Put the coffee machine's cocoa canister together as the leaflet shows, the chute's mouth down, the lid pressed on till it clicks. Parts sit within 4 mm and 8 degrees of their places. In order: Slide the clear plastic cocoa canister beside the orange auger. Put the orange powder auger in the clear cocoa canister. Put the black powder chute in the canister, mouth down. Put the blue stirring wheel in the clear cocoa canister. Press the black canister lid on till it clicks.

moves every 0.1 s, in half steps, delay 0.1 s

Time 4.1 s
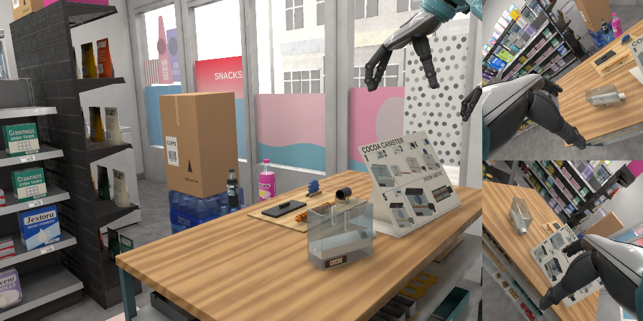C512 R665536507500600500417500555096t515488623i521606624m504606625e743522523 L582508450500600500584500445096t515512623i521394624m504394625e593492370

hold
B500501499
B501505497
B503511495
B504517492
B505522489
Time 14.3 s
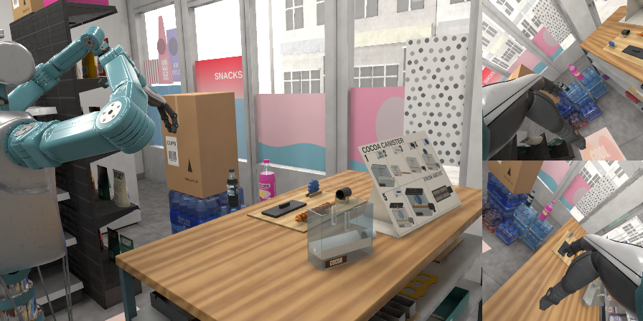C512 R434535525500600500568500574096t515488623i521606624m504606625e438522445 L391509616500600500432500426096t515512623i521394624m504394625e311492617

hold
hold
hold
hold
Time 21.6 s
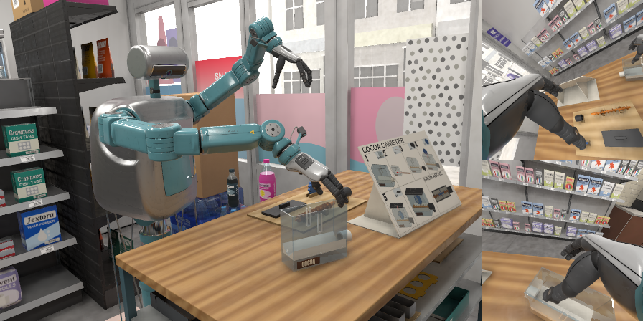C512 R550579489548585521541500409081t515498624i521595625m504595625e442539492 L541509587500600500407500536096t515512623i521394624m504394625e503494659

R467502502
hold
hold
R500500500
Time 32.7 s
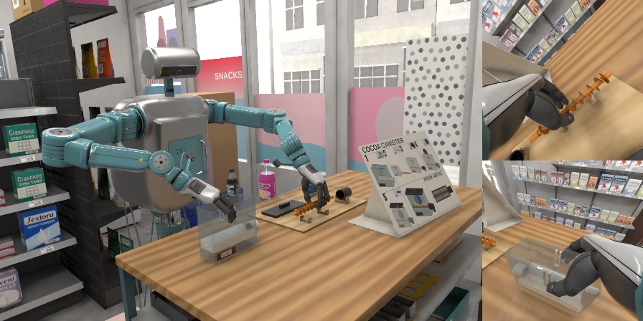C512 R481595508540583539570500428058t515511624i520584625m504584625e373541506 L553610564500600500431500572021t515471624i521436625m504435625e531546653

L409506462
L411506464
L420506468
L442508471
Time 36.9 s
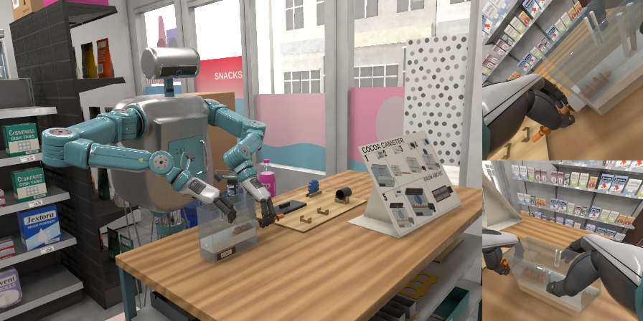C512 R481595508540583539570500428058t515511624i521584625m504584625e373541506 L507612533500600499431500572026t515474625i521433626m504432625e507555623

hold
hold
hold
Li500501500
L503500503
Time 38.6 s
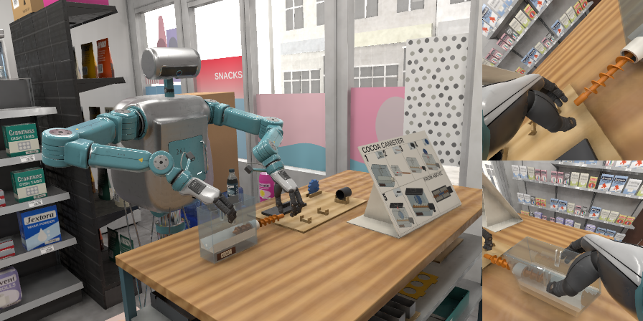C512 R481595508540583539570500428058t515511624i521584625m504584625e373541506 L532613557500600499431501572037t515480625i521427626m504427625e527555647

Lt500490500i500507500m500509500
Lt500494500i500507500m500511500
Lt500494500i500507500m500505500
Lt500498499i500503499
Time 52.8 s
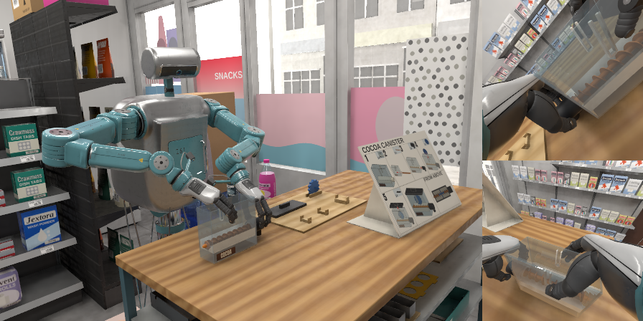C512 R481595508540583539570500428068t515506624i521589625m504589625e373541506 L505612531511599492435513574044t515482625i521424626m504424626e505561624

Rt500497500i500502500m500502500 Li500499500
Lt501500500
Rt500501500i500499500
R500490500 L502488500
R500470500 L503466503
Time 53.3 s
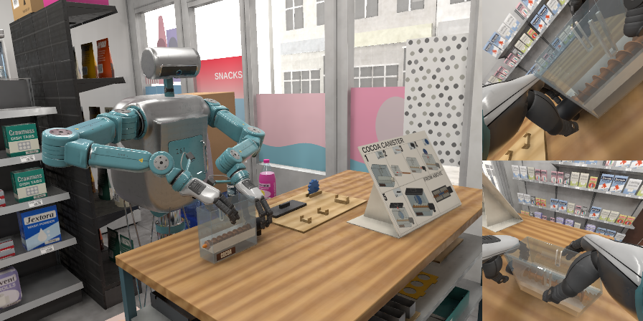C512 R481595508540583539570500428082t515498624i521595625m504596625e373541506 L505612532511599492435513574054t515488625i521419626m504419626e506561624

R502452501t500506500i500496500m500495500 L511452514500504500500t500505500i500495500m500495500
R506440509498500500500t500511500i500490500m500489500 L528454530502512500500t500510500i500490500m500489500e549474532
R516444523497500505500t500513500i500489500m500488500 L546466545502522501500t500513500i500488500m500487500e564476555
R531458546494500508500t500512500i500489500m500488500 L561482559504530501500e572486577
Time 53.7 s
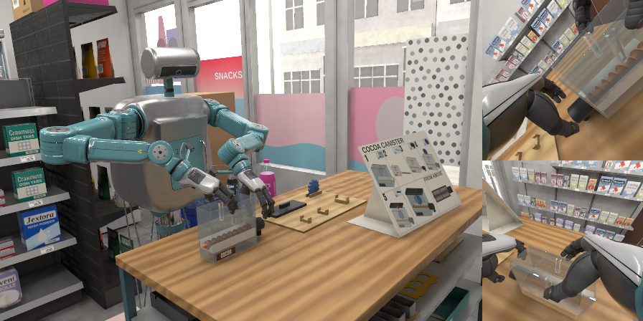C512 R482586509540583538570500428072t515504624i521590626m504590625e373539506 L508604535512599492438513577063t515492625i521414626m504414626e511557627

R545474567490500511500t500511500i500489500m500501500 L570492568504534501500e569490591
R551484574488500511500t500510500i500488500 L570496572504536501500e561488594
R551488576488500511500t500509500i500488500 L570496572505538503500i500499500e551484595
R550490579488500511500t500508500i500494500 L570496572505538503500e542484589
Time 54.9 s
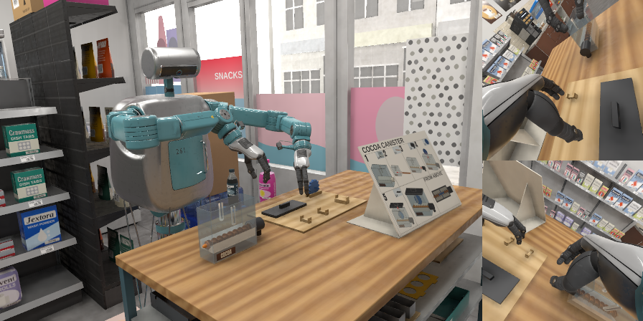C512 R512582556517597517569500428032t515525624i521567626m504578625e436535516 L550599583504600494515505599082t515502625i521405626m504405626e535550679

R542548566490500509500t501509498i500494498m500499499e578512562 L533496587504538501500
R542550566490500509500t500500501i500501500m500499500 L531498587504536501500
R542548564490498509500t500499500i501500500m500499500 L531496587504536501500
R542548566492498508500t500505498i500497499m501494499 L531496589506538501500
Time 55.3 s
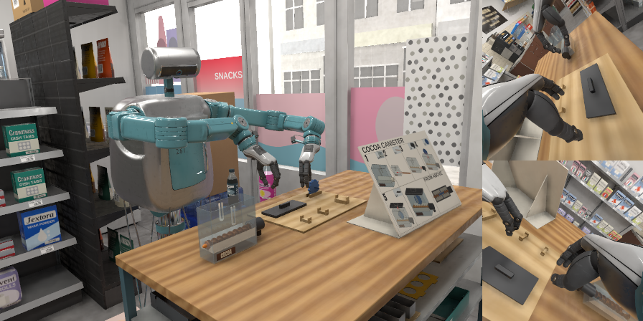C512 R519591568510599510569500428024t516530624i521564625m504572625e448537526 L556598599502600495538504593082t515502625i521405626m504405626e534550686

R544548564492500508500t500498500i500502500m500496500 L531498589506538501500
R542548564490500509500 L531498587506538501500e502486508
R536542557491500506500i500504501e535542580 L529498579506534501500
R527532545495500505500e521548563 L523496562504526501500
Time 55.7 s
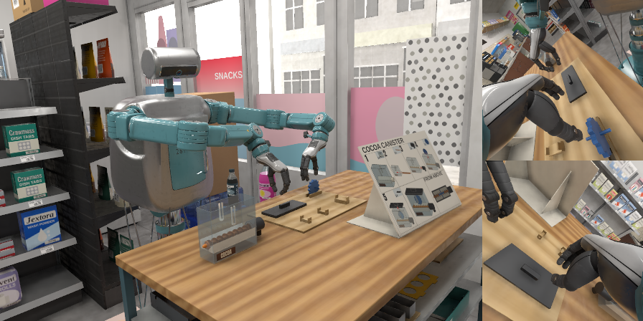C512 R528602582503600503569500428024t515528624i521567625m504568625e461543544 L563598618501600498562502579082t515502625i521405626m504405626e534549690

R517522527497500503500e510536541 L514498540504518501500
R509510512 L507500519
L503500505
R500500500500500500500
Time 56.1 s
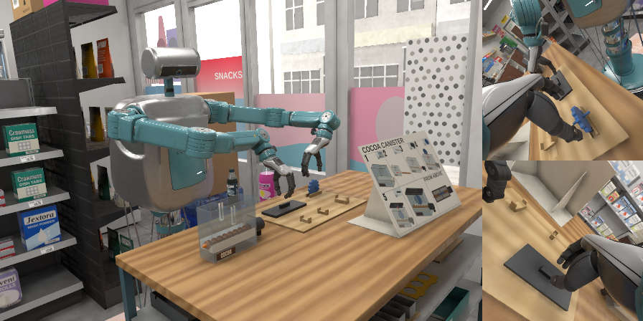C512 R533607588500600500569500428027t515526624i521568625m504568625e464550554 L566597628500600499572501570082t515502625i521405626m504405626e535547690

hold
hold
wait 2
L500520500
R500504500t500503500i500497500m500497500 L500542500500502500500t500498500i500502500m500502500
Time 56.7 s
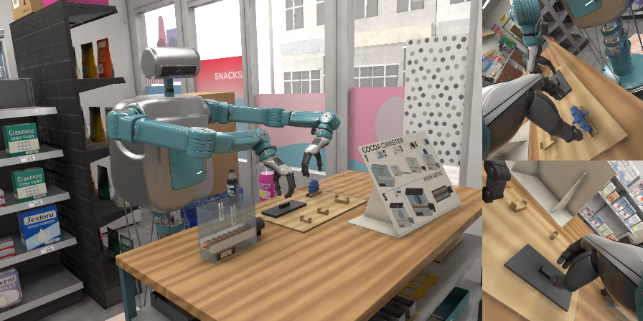C512 R533607588500600500569500428027t515526624i521568625m504568625e464550554 L566597628500600500572500570082t515502625i521405626m504405626e534548689

R500522500i500499500m500499500e497522503 L500556502i500501500m500500499
R500540500t500507499i500496499m500498499e491542506 L502560501t500494501i500503501m500502500
R500546500t500501500i500499500m501500500 L502554500t499500500i500499500m501500500
R500540500t500503499i500497499m500498500 L500540500t500497500i500502500m500502500
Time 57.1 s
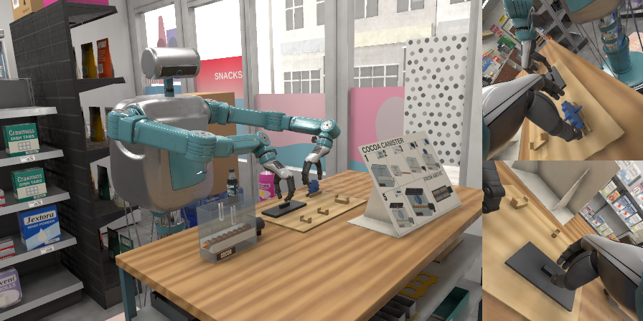C512 R532612588500600500569500428020t515530624i521565625m504566625e462557555 L566609628500600500572500569076t515498625i521407626m504406625e534553687

R500524502t500499501i500500501m500499501 L500522500t500493500i500505500m500503500
Rt500501500i500499500m499500500 L500508500t500489500i500507500m500504500
Rt500506499i500497499m500499499 Lt500502499i500498499m500501500
Rt500501500i500499500m500499500 Lt500504499i500498499m500502500
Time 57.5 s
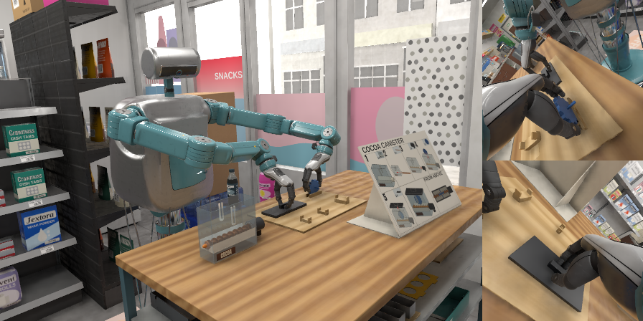C512 R533617588500600500569500428019t515531624i521564625m504565625e462558556 L567613628500600500572500569065t515491625i521412626m504410625e533554686

Rt500504499i500497500m501497500 Li500504500m500507500
Rt500499501i500501501m500499501 Lt500501500i500512500m500511500
Rt500502500i500496500m500495500 Lt500494500i500503500m500501500
Rt500502501i500496500m500495500 Lt500488500i500502500m500499500
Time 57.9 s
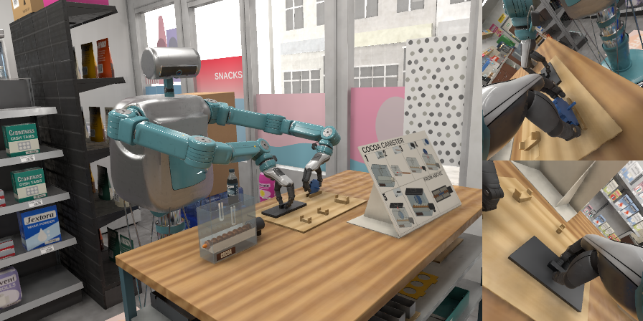C512 R533617588500600500569500428013t515534624i521562625m504563625e462558556 L566613628500600500572500569066t515496624i521415626m504416625e533554686

Rt500503500i500495500m500495500 Lt501484500i500503500m500500499
Rt500499500m500499500 Lt500488500i499506500m500505499
Rt500504499i500498499m500499499 Lt501488500i499507500m500508499
Rt501509497i500496498m500498498 Lt501488499m500509499
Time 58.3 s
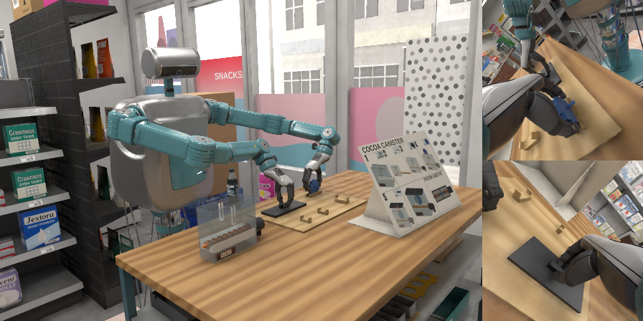C512 R533616588500600500569500428010t515534625i521559626m504559626e462558556 L567613629500600500572500569060t515490624i522418626m504413625e533554686

Rt501513496i500494497m500497498 Lm501510499
L500496498
R500492500t501510497m500496499 L500478498
R500482500 L500454498
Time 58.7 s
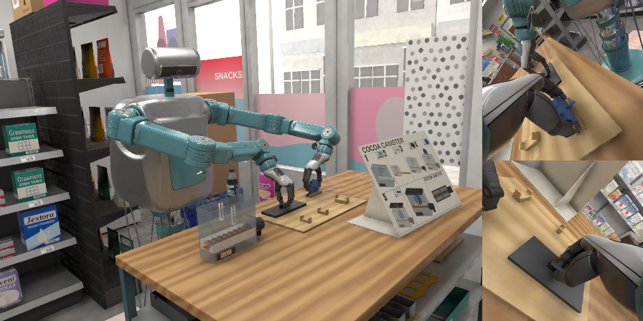C512 R533617588500600500569500428008t516536624i522558625m504559625e462558556 L566613628500600500573500569058t515490624i521421626m504413625e534554686

R494476501 L495440489500496500500
R485478506 L490436476500494500500
R474486510 L483432455500492500500e507470494
R462494515 L477430438500488500500t499488499m501508499e506468484
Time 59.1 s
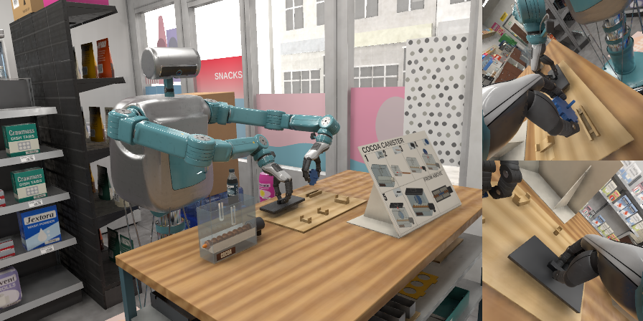C512 R530612590500600500569500428008t516536624i522558625m504559625e462557554 L564598623500600500570500572058t516490624i521421626m504413625e535548687

R457498516 L475430428500486500500e506472474
R457500518 L475430428500486500500e505474470
R461502517 L473432428500486500500e504472466
R466500514 L476434432498486500500
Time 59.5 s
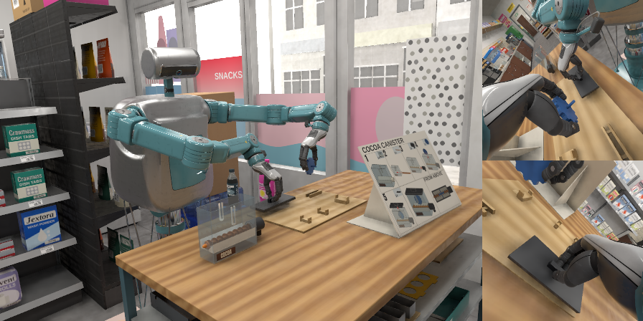C512 R521612593500600500569500428008t516536624i522558625m504559625e461558552 L559583607500600501562499579058t516490624i521421626m504413625e536542681

R474500510 L480444443498490500500
R483500508 L484460461500492500500
R493500504 L493478477
L498492492
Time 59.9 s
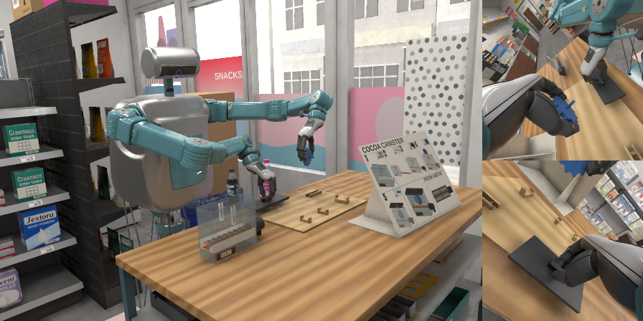C512 R517612595500600500569500428008t516536624i522558625m504559625e460559551 L556574598500600501557499582058t516490624i521421626m504413625e536538675

L500498498498500500500t498489499m501509499
L500500500
hold
hold
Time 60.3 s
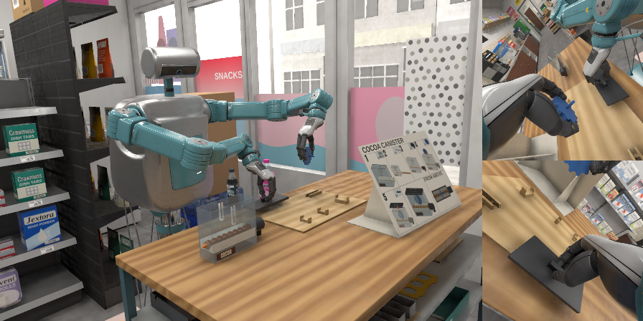C512 R517612595500600500569500428008t516536624i522558625m504559625e460559551 L556574598500600500557500582058t514490624i521421626m504413625e536538675

hold
B499495495
B498483481
B495469463
B493458450
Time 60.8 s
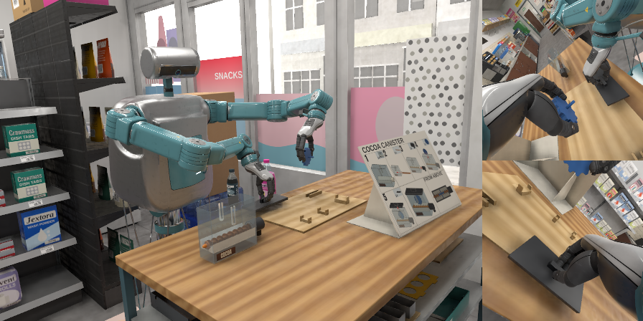C512 R514612591500600499568500426008t516536624i522558625m504558625e456559548 L553574593500600499559501581058t514490624i521421626m504413625e535538670

B492455447
B493460453
B495472468
B498489486
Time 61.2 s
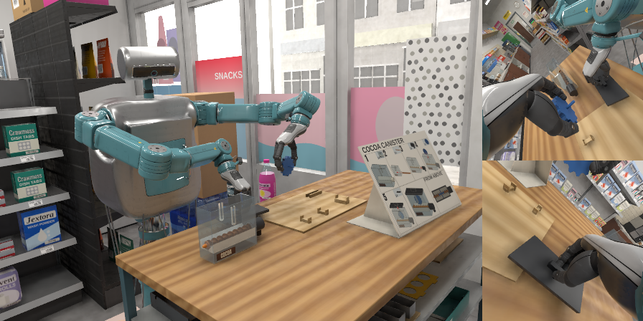C512 R491612562500600500556500417008t516536624i522558625m504558625e428559529 L530574558500600500571500571058t514490624i521421626m504413625e525538638

hold
hold
hold
Lt501489499
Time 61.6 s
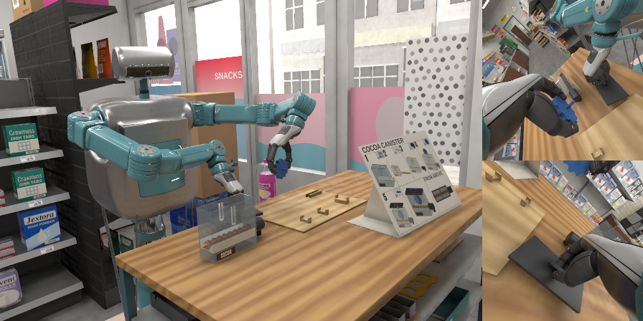C512 R488612559500600500554500416008t516536624i522558625m504558625e424559527 L527574554500600500572500569058t514490624i521421626m504413625e523538633

hold
hold
R489498490 L484500485
R476494477 L463500466
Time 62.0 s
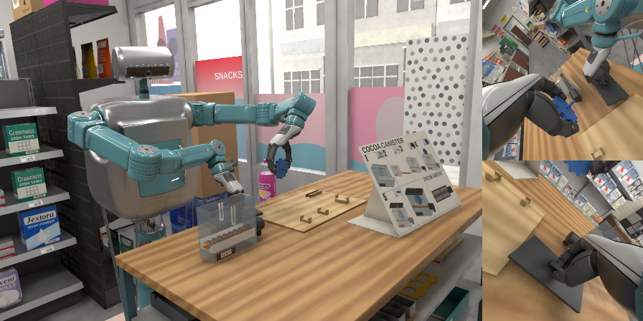C512 R488612559500600500554500416008t516536624i522558625m504558625e423559526 L527574554500600500572500569058t515490624i521421626m504413625e523538633

R464490461 L444500445
R456488455 L436500437
R452488452 L433500434
R449488450e453488448 L430498432e476492444
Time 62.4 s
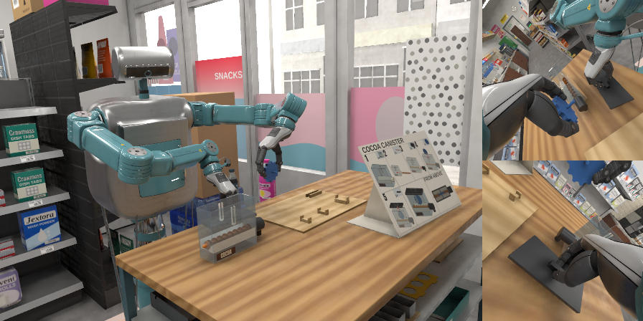C512 R481610551500600500554500416008t516536624i522558625m504558625e418559519 L516574543500600500572500569058t515490624i521421626m504413625e521538625

R447488449e449484448 L430498430e472490441
R449488448 L430500432e467492440
R449488448 L430500432e461494439
R449488448 L430500432e456492434
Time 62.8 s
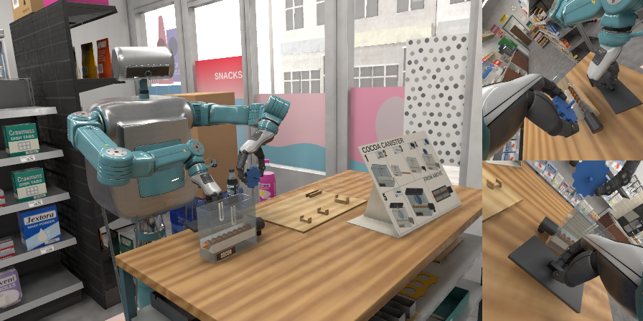C512 R469607539500600500554500416008t516536624i522558625m504558625e403556506 L500574527500600500572500569058t515490624i521421626m504413625e512537609

R452488452 L431500434
R454490455 L436502439
R465492465 L454506455
R476494477 L473512473
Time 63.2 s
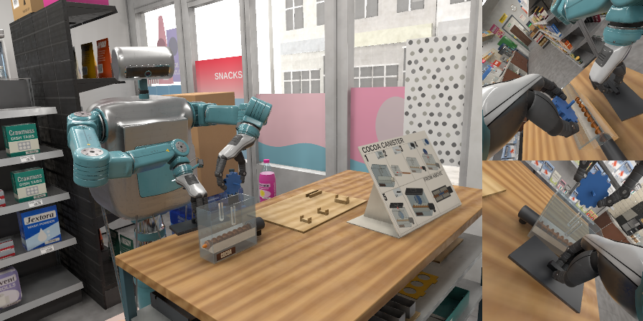C512 R459605530500600500554500416008t516536624i522558625m504558625e393554500 L487574515500600500572500569058t515490624i521421626m504413625e504536599

R489496488 L489510488
Rt500511496i499494498m501496498 Lt499489499
R500500498
hold
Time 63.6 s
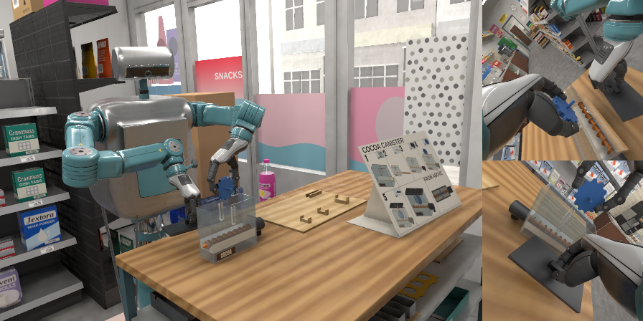C512 R456604527500600500554500416008t516536624i521558625m504558625e389553498 L483576511500600500572500569058t515490624i521421626m504413625e500536596

hold
hold
L500502502500502500500
L503506503500506500500
L503508505500508500500
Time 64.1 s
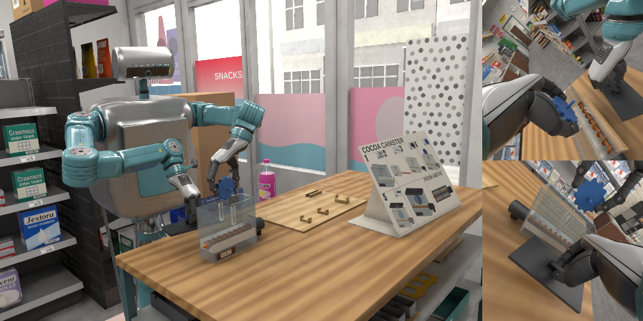C512 R456604527500600500554500416007t515536624i521558625m505559625e389553498 L483576511500600500573500569058t515490624i521421626m504413625e501536596

L501510504500506502500
L500512502
L500512500500502500500
L500510500
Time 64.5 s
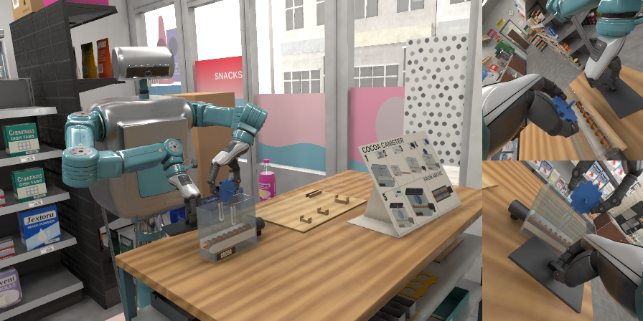C512 R456604527500600500554500416007t515536624i521558625m505559625e389553498 L484578512499600500575501566058t515490624i521421626m504413625e500538596

L500510500
L500512500
L500512500
L500512500
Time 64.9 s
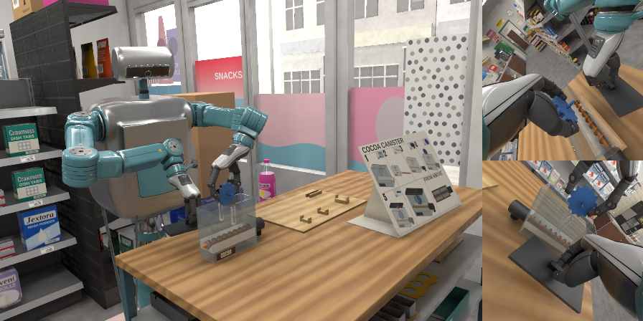C512 R456604527500600500554500416007t515536624i521558625m505559625e389553498 L484580512500600500576500565058t515490624i521421626m504413625e500539596

L500512500
L500512500
L500510500
L500510500
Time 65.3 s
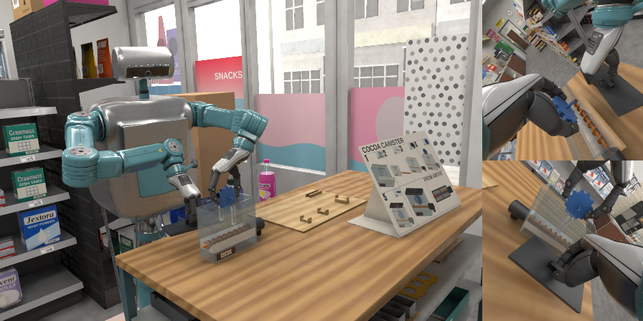C512 R456604527500600500554500416007t515536624i521558625m505559625e389553498 L484583512500600500576500565058t515490624i521421626m504413625e500541596

L500512500
L500512500
L500512500
L500510500
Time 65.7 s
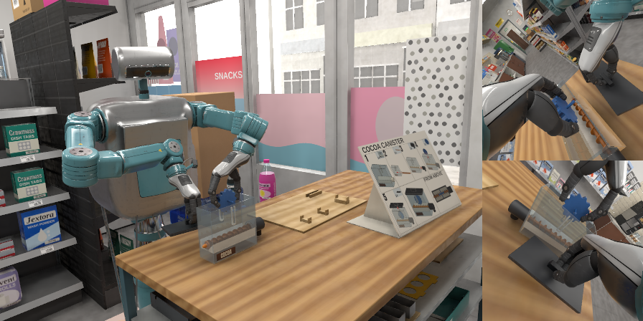C512 R456604527500600500554500416007t515536624i521558625m505559625e389553498 L484586512500600500576500565058t515490624i521421626m504413625e500542596

L500510500
L500510500
L500512500
L500512500
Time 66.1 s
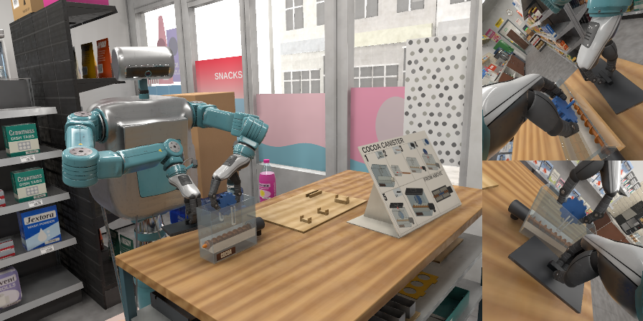C512 R456604527500600500554500416007t515536624i521558625m505559625e389553498 L484588512500600500576500565058t515490624i521421626m504413625e500543596

L500512500
L500508500
hold
hold
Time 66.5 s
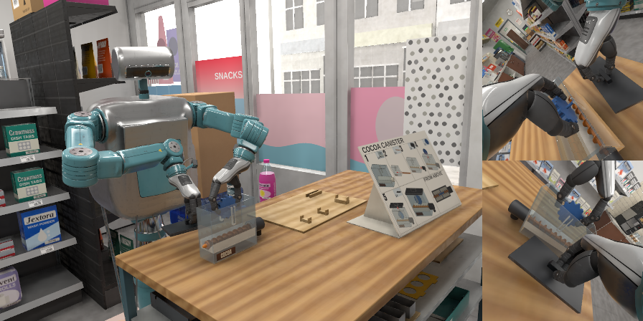C512 R456604527500600500554500416007t515536624i521558625m505559625e389553498 L484590512500600500576500565058t515490624i521421626m504413625e500545596

L500512500
L500526500e498506500
L500534500
L500534500
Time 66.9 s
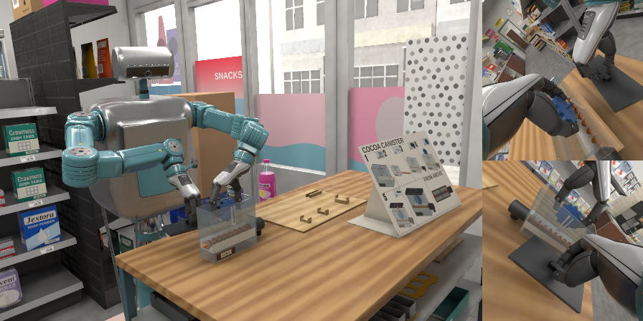C512 R456604527500600500554500416007t515536624i521558625m505559625e389553498 L484594512500600500576500565057t515490624i521421626m504413625e499546596

L500532500
L500526500t499492500m501506500
L500514500t500497500i500501500m500502500
Lt500501500i500499500m500499500
